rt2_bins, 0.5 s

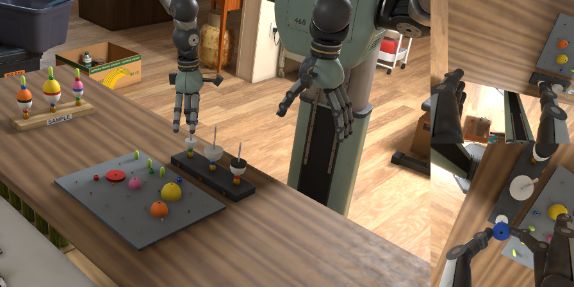R 367 -238 156, -5 13 -99, 92 38 0, 27, tips 0 -25 145, 23 94 136, 0 20 147, -23 94 137. L 527 189 346, 0 0 -100, 0 -100 0, 126, tips 0 76 145, 23 -74 147, 0 -74 147, -23 -74 147. Base. Camera 1559 603 844, -75 -47 -46, -57 82 8

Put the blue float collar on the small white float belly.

0 128 129 95 128 128 128 231 128 128 128 128 128 128 128 128 128 128 128 128 128 128 128 128 128 128 0 128 128 128 128 128 128 128 128 128 128 128 128 128 128 128
